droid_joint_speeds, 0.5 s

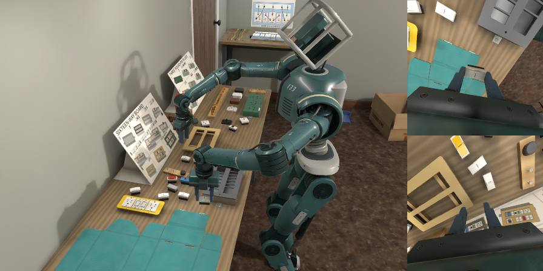R joints 87 16 -112 55 -79 70 -115, 588 -136 100, 0 -1 -100, 44 90 -1, 39. L joints 94 58 -115 101 -92 68 -48, 448 309 113, 0 -1 -100, -100 0 0, 44. Torso joints 475. Base. Camera 352 1340 1047, 8 -84 -53, -100 -8 -2

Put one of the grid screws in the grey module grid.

[0.00, 0.00, 0.00, -0.01, 0.00, 0.00, -0.01, 0.65, 0.00, -0.01, 0.00, 0.00, 0.00, 0.00, 0.00, 0.73, 0.000, 0.092, 0.129, 0.231]
